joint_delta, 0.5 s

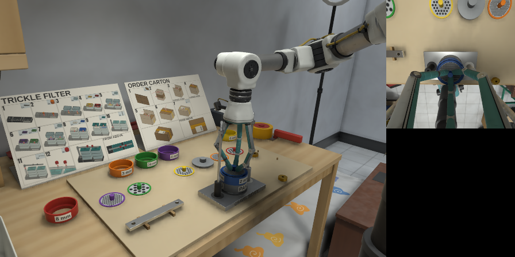R joints 57 49 -74 113 -114 89 17, 399 -147 919, 0 0 -100, -72 -69 0, 9, tips 0 -12 198, 9 5 199, -9 5 199. Torso joints 484. Base. Camera 117 557 1301, 49 -80 -33, -85 -53 2

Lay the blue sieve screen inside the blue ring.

R484496491487482481495498t500499500i501500500m499500500 B500500500
